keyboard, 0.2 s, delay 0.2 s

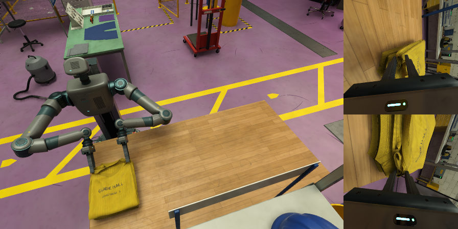R -579 1160 530, 21 59 -78, 16 -81 -57, 30. L -353 1162 602, 21 59 -78, 16 -80 -57, 30. Base. Camera 1248, -3 75 66, 100 4 0

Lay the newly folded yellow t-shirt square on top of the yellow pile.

R> a3 w11 i1 L> a3 w12 i1
